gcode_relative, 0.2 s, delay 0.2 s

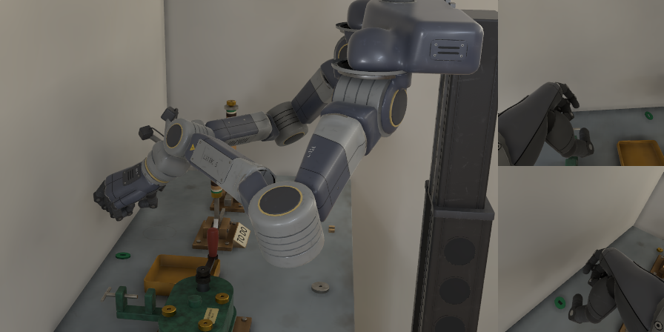R 597 -149 145, 44 23 -87, 46 -89 -1, 24, tips 16 20 107, 17 74 107, 7 44 74, -10 40 66, -21 39 59. L 523 153 253, 14 -48 -86, -96 -29 0, 24, tips 16 -19 106, 17 -74 108, 7 -43 74, -10 -40 66, -21 -39 59. Base. Camera 137 1318 782, 12 -93 -34, -99 -13 1

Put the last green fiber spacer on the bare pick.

T1 G91 G1 X6.3 Y6.8 Z-39.9 A-0.1 B0.3 C-6.5 S23.9
T2 G91 G1 X0.0 Y0.0 Z0.0 A0.0 B0.0 C0.0 S24.4
